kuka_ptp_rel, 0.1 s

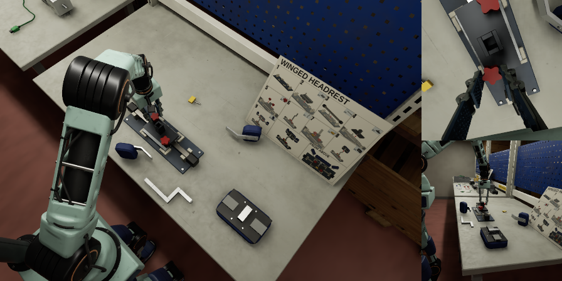R joints -15 44 24 99 -26 41 -28, 466 282 934, 3 1 -100, -99 17 -2, 34. Torso joints 438. Base. Camera 210 -247 1830, 33 30 -90, 68 -73 0

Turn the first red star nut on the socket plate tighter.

PTP_REL {A1 -1.89, A2 -0.44, A3 -2.72, A4 -0.03, A5 3.04, A6 -0.54, A7 9.30}
GRIP(27.9)
